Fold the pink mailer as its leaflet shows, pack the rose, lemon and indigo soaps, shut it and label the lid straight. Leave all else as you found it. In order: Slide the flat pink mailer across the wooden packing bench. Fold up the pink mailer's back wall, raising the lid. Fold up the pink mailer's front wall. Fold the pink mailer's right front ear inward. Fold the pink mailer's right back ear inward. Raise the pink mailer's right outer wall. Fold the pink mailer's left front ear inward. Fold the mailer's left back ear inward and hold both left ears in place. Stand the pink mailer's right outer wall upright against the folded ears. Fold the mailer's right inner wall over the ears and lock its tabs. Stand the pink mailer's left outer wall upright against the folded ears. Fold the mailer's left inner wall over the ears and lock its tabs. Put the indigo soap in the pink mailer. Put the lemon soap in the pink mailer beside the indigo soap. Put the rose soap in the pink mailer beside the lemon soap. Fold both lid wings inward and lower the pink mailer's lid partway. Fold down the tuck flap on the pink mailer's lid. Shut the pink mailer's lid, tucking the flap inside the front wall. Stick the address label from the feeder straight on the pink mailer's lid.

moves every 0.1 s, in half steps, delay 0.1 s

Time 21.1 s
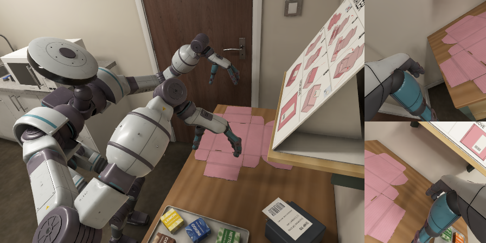C535 R504634397499600500596501471119t521486652i530630654m506630655e410620320 L532651548500600500404499530119t521513652i530370654m506370654e436665611

hold
R500496500 L500496500
R500488500e508512507 L500486500e497480505
R500474500e509514512 L500474500e494464510
R497464501e510504515 L500462500e491452511
R497454501e508492514 L498456499e493448508
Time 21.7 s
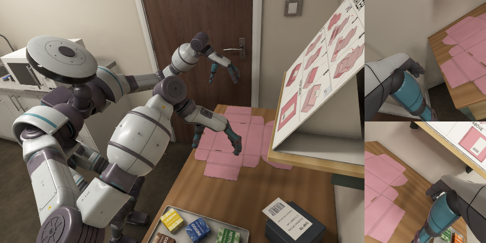C535 R504632397500600500596500471119t521486652i530630654m506630655e411622322 L533648549500600500404500530119t521513652i530370654m506370654e436661612

R500446500e509484517 L499444502e496442507
R500442500e509478517 L500442500e500442504
R500450500498500499500e506474513 L500448500498500499500e498448503
R500454500e505474512 L500454500e496454502
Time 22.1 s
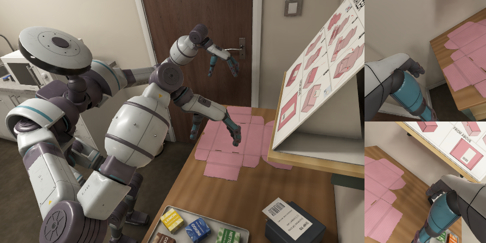C535 R504621397500600500596500471119t521486652i530630654m506630655e412618325 L532637549500600500404500530119t521513652i530370654m506370654e435649613

R500456500e503472511 L500458500e496454502
R500454500e503470511 L500454500501500498500e499452502
R500458500e501470510 L500456500e499454502
R500460500e501470510 L500458500e497456501
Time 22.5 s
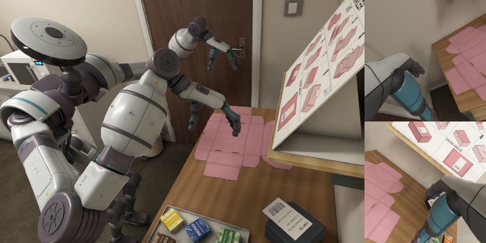C535 R504611397500600500596500471119t521486652i530630654m506630655e413613327 L532628549500600500404500530119t521513652i530370654m506370654e435639614

R502456501e501468510 L500458500e497454501
R500458500e499468509 L500458500e497454501
R500456500e499468509 L500456500e497454501
R500456500e499468509 L500454500e498454499
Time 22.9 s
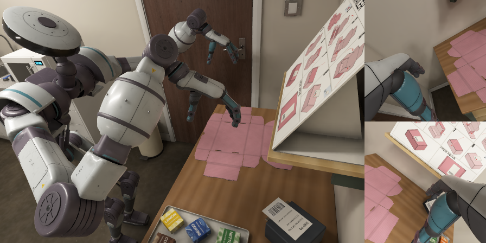C535 R504602397500600500596500471119t521486652i530630654m506630655e413606329 L532619549501600500404500530119t521513652i530370654m506370654e434630614

R500456500e498466511 L500454500e498454499
R499456502e498466511 L500456500e496452500
R499454502e497466512 L500456500e495450501
R500456500e496466511 L500456500e493450500
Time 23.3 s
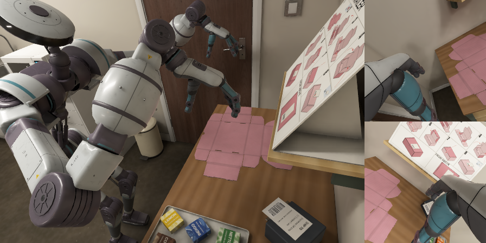C535 R504593397500600500596500471119t521486652i530630654m506630655e413599331 L532610548501600500404501530119t521513652i530370654m506370654e434620614

R501458498e495468513 L500456500e494450499
R500464500e494472515 L501462498e491452499
R500474500e491478516 L501474498e488456500
R502488501e494492515 L500488500499500502500e488470500
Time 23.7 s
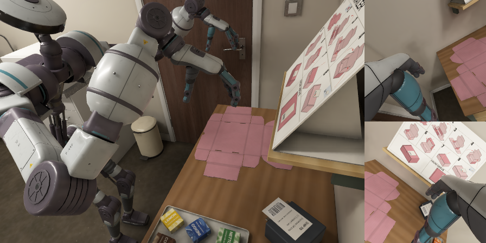C535 R504584397500600500596500471119t521486652i530630654m506630655e412593334 L532601549501600500404501529119t521513652i530370654m506370654e433610614

R503500499501500503500e499508513 L500500500e493486500
R503508499501500503500e504514509
L503502499
hold
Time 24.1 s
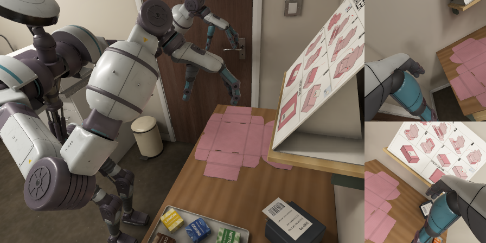C535 R504584397499600500596501471119t521486652i530630654m506630655e411593337 L532600548499600500404499529119t521513652i530370654m506370654e431606614

R497494501
hold
B499502500
L500498500502500501500 B498506499
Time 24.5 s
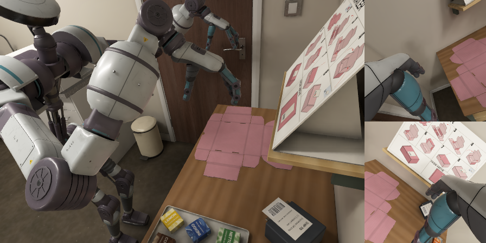C535 R504583397499600500596501471119t521486652i530630654m506630655e412593337 L533600548500600500404500529119t521513652i530370654m506370654e431606614

B497510497
L500498504500500500500 B496515495
B495520495
B493524494
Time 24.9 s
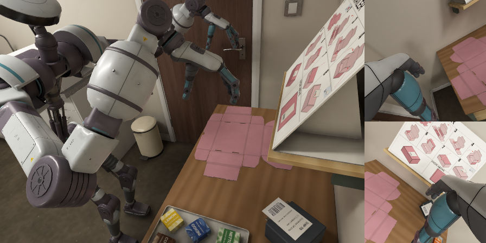C535 R503583399499600500596501471119t521486652i530630654m506630655e411593340 L533600550499600501405499530119t521513652i530370654m506370654e432606617

L501500503 B492527493
B491531492
B491534491
B490536491
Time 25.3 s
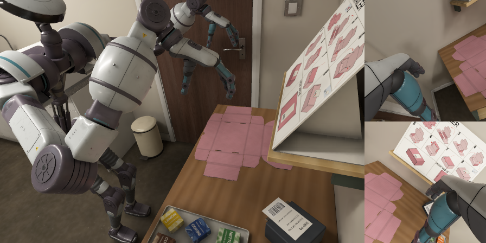C535 R502583407499600500595501469119t521486652i530630654m506630655e408593350 L535600558500600501405499532119t521513652i530370654m506370654e435606626

B489537490
B489539490
B489540489
B489541489
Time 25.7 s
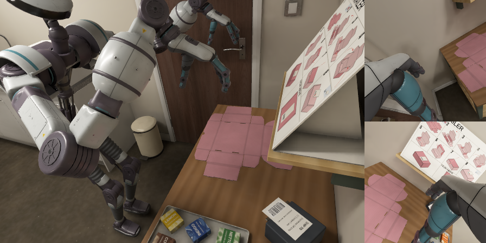C535 R501583418499600500594501466119t521486652i530630654m506630655e405593364 L537600568499600501406499535119t521513652i530370654m506370654e440606639

B489540489
B489539490
B489538491
B490536491
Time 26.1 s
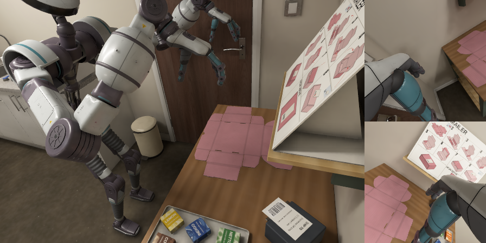C535 R499583431499600500593501463119t521486652i530630654m506630655e402593378 L541600579500600500407499537119t521513652i530370654m506370654e445606653

B490533491
B491530492
B492527493
B494524494
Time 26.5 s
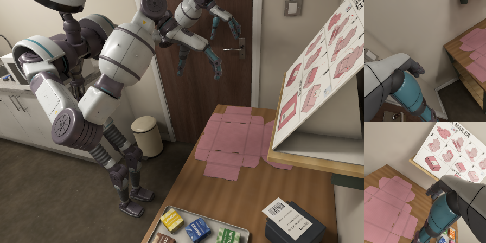C535 R498583441499600500592501461119t521486652i530630654m506630655e400593391 L543600589500600500408499540119t521513652i530370654m506370654e450606665

B495520495
B496515496
B497511497
B498506498
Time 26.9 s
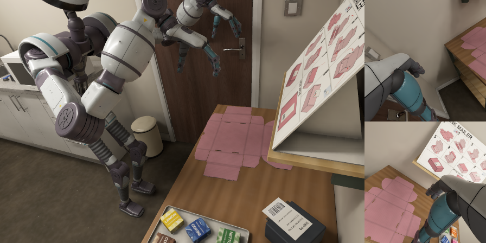C535 R498583448499600500591501460119t521486652i530630654m506630655e399593399 L545600595500600500409499541119t521513652i530370654m506370654e453606672

hold
hold
hold
hold
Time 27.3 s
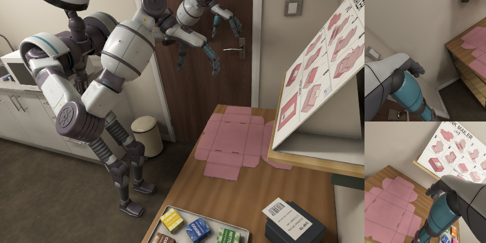C535 R498583448499600500591501459119t521486652i530630654m506630655e399593401 L546600595500600500409499541119t521513652i530370654m506370654e454606673

hold
hold
hold
hold
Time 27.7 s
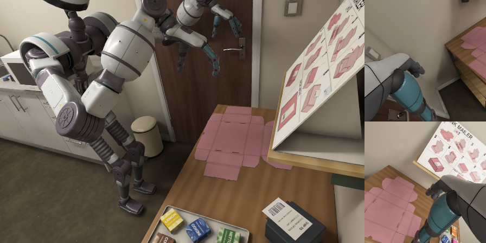C535 R498583448499600500591501459119t521486652i530630654m506630655e399593400 L546600595500600501409499541119t521513652i530370654m506370654e454606673

hold
Lt518490503i501493497m500497500
Lt556457498i503479490m500483497
Lt573420477i506462476m500467491
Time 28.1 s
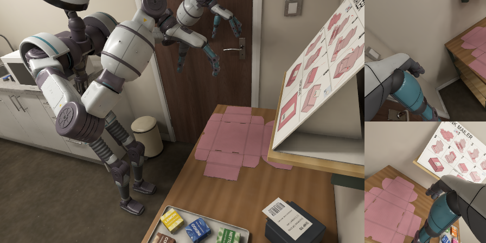C535 R498583448499600500591501459119t521486652i530630654m506630655e399593400 L546600595500600501409499541119t532508654i530368653m506368655e454606673

Lt551395452i506462473m501456481
Lt503401443m501460476
Lt477436461i502488488
Lt476470482i501493493m500488489
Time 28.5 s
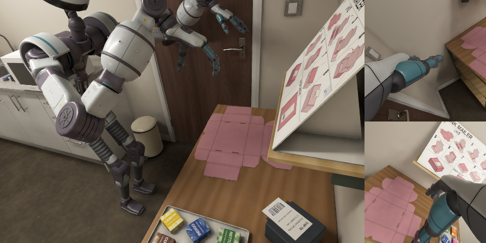C535 R498583448499600500591501459119t521486652i530630654m506630655e399593401 L546600595500600501409499541047t594392603i536331629m506317633e454606673

Lt488490494i501497496
Lt493495497i501494492
Rt518510503i501507497m500503500
Rt556543498i503521490m500517497 Lt497499500
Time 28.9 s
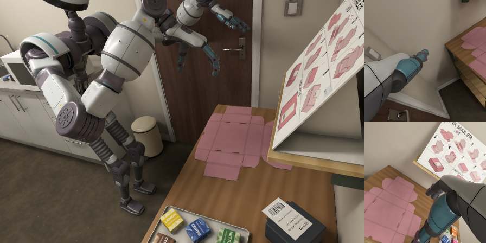C535 R498583448499600500591501459119t522487652i530630654m506630655e399593401 L546600595500600500409499541034t574373592i537328626m506310626e454606673

Rt573580477i506538476m500533491 Lt499500501
Rt551605452i506538473m501544481
Rt503599443m501540476
Rt478564461i502512488m500522485
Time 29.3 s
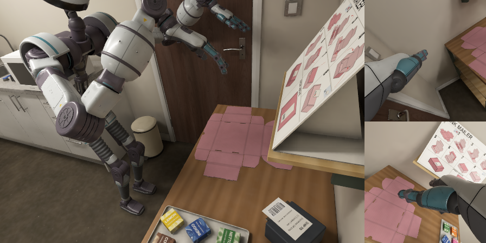C535 R498583448499600500591501459069t602580621i536666632m506672641e399593401 L546600595500600501409499541034t573372592i537327624m506310626e454606673

Rt476530482i501507493m500511489
Rt488511493i501503496
R499504497500498500500t493505497i501506492 L499504497
R498536483498486499500t495503499e459498471 L497526470501510498500
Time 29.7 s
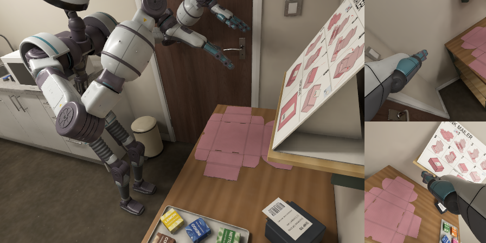C535 R498583448499600500591501459034t576626592i537672626m506689627e399593401 L546600595500600501409499541034t573372592i537326624m506310626e454606673

R498576464495474497500e426514456 L493552440500520496500
R496602447496466495500e410538456 L492570419501526494500
R497608445497464494500e417566472 L491570416501528494500
R498606448496464495500e422570479 L491572416501528494500
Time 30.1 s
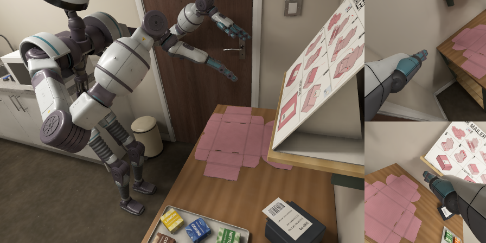C535 R498598441501600497597498477033t572628592i537673624m506689626e387596394 L544610583503600501416502554034t573372592i537326624m506310626e454611670

R498606452496464495500 L493572422500528493500
R498600452496464495500 L493570424500526493500
R495604449494464494500 L493570422499526495500
R496604447494464494500 L490570418500526496500
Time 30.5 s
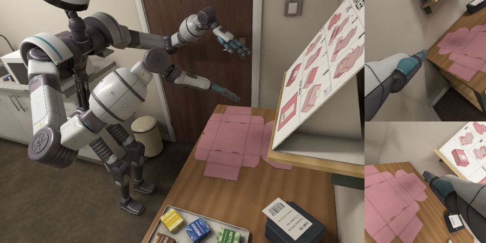C535 R497619431505600495600495503033t572628592i537674624m506689626e373608391 L543625567508600500428505569034t573372592i537326624m506310626e455621663

R496606447496464495500 L490572418501528494500
R498604448496464495500 L491572421501528494500
R497604450496464495500 L493572422500528493500
R498604452496466495500 L493572422499526495500
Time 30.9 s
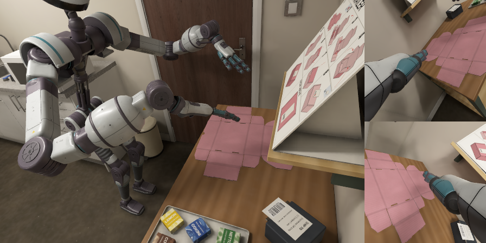C535 R497640420511599493595492529033t572628592i537674624m506689626e361614389 L541639550511599499443507582034t573372592i537326624m506310626e456629655

R498606457496470495500e475522504 L491572421499526495500
R498608464498476496500 L492574423501526494500
R497610473498482496500 L492578430501524494500
R499614486498488499500 L494588443500520496500
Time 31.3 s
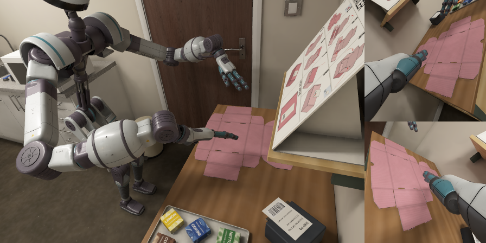C535 R497662412515599493587490548033t572628592i537674624m506689626e356619390 L540654534515599498460508591034t573372592i537326624m506310626e457636645

R500608496 L496596460498514496500
R500570500 L497602477499508497500
R499530502 L500600493
L498566499
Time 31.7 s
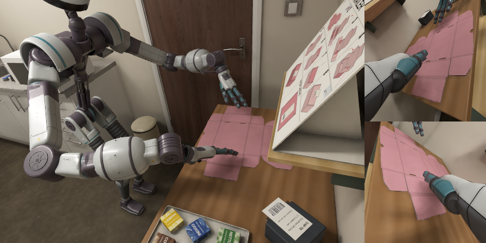C535 R497680411515599493585490551033t572628592i537674624m506689626e355627394 L539674527517599496468509594034t573372592i537326624m506310626e454643639

L499528502
L501502503498500499500
hold
hold
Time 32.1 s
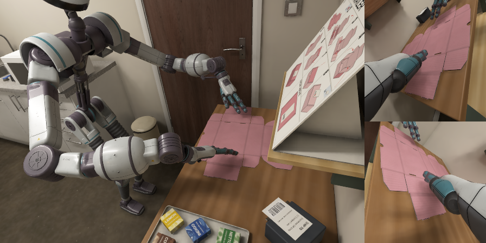C535 R497680411516599493586490551033t572628592i537674624m506689626e355627394 L539680527517598495468510594034t573372592i537326624m506310626e452646639

R502522501 L501520498
R503540499501500498500 L504540498
R502546501 L502546497
R501530498 L503530499
